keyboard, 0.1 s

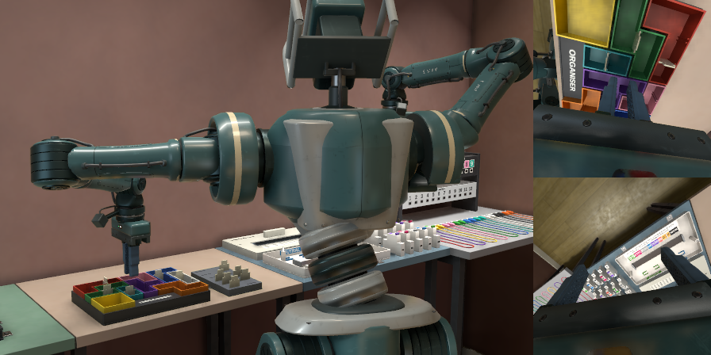R 335 200 1690, 0 100 0, -97 0 -24, 110. L -316 439 1457, 0 100 0, -60 0 80, 16. Base. Camera 516, 0 15 99, 100 0 0

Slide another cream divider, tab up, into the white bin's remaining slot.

L> d20 w11
